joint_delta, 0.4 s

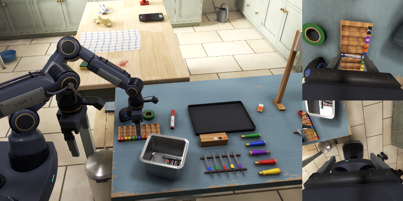R joints -52 21 -13 82 -11 90 40, 377 -16 324, 0 0 -100, 0 -100 0, 110. L joints 34 40 28 87 -40 59 -163, 508 337 40, 0 -6 -100, 13 -99 6, 70. Torso joints 529. Camera 652 -604 928, -6 79 -61, 100 5 -4

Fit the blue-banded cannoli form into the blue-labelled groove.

L485503485508477490523496
